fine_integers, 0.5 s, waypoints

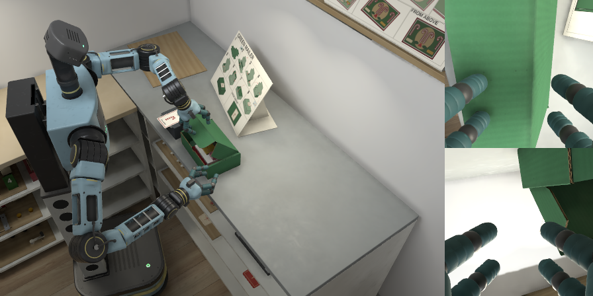R 455 -205 123, 84 52 -13, -50 85 15, 35, tips 19 -25 131, 19 26 131, -19 25 131, -19 -25 131. L 468 -6 203, 36 8 -93, 90 21 37, 52, tips 19 34 131, 19 -34 131, -19 -34 131, -19 34 131. Base. Camera 237 -1227 1394, 17 66 -73, 96 -28 -2
45544,-20507,12301,-3421,16909,5299,3463,1852,-2528,13085,1857,2556,13121,-1857,2547,13124,-1857,-2523,13112,46777,-557,20294,17906,22440,4322,5178,1863,3427,13114,1857,-3372,13078,-1857,-3409,13090,-1857,3408,13122,0,0,0

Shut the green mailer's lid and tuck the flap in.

47335,-26140,17096,-3416,16881,5271,3480,1852,-2526,13120,1857,2590,13089,-1857,2501,13125,-1857,-2532,13106,48407,-146,14618,18426,23152,3007,5193,1863,3416,13055,1857,-3436,13163,-1857,-3388,13089,-1857,3403,13128,-5,-1,-4
